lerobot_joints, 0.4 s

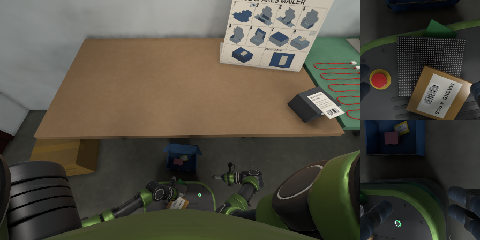R joints 53 -16 78 41 -108 31, 247 -248 375, 17 34 -93, 1 -94 -34, 62, tips 0 -40 145, 12 39 146, -12 39 147. L joints -55 -32 95 42 -39 98, 165 43 377, 14 -3 -99, -28 -96 -1, 114, tips 0 67 146, 12 -64 147, -12 -65 147. Torso joints 382. Base. Head 0 60. Camera 97 0 1371, 50 0 -87, 0 -100 0
{"right_j1.pos": 52.8, "right_j2.pos": -16.4, "right_j3.pos": 77.9, "right_j4.pos": 40.8, "right_j5.pos": -107.6, "right_j6.pos": 30.5, "right_grip.pos": 49, "right_thumb_x.pos": 0.0, "right_thumb_y.pos": -40.0, "right_thumb_z.pos": 145.0, "right_index_x.pos": 11.5, "right_index_y.pos": 39.4, "right_index_z.pos": 146.5, "right_middle_x.pos": -11.5, "right_middle_y.pos": 39.1, "right_middle_z.pos": 146.5, "left_j1.pos": -54.7, "left_j2.pos": -31.6, "left_j3.pos": 95.2, "left_j4.pos": 42.3, "left_j5.pos": -39.4, "left_j6.pos": 97.8, "left_grip.pos": 90, "left_thumb_x.pos": 0.0, "left_thumb_y.pos": 67.1, "left_thumb_z.pos": 145.7, "left_index_x.pos": 11.5, "left_index_y.pos": -63.6, "left_index_z.pos": 146.7, "left_middle_x.pos": -11.5, "left_middle_y.pos": -64.5, "left_middle_z.pos": 146.8, "t1.pos": 382.0, "forward.pos": 0.0, "left.pos": 0.0, "turn_left.pos": 0.0, "pan.pos": -0.1, "tilt.pos": 60.1}

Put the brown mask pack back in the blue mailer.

{"right_j1.pos": 52.8, "right_j2.pos": -16.4, "right_j3.pos": 77.9, "right_j4.pos": 40.8, "right_j5.pos": -107.6, "right_j6.pos": 30.5, "right_grip.pos": 50, "right_thumb_x.pos": 0.0, "right_thumb_y.pos": -40.2, "right_thumb_z.pos": 145.0, "right_index_x.pos": 11.5, "right_index_y.pos": 39.7, "right_index_z.pos": 146.5, "right_middle_x.pos": -11.5, "right_middle_y.pos": 38.7, "right_middle_z.pos": 146.4, "left_j1.pos": -71.6, "left_j2.pos": -27.2, "left_j3.pos": 86.2, "left_j4.pos": 44.1, "left_j5.pos": -35.5, "left_j6.pos": 97.8, "left_grip.pos": 100, "left_thumb_x.pos": 0.0, "left_thumb_y.pos": 76.4, "left_thumb_z.pos": 144.5, "left_index_x.pos": 11.5, "left_index_y.pos": -75.6, "left_index_z.pos": 145.7, "left_middle_x.pos": -11.5, "left_middle_y.pos": -75.4, "left_middle_z.pos": 145.7, "t1.pos": 382.0, "forward.pos": 0.1, "left.pos": 0.0, "turn_left.pos": 0.0, "pan.pos": -0.1, "tilt.pos": 60.1}
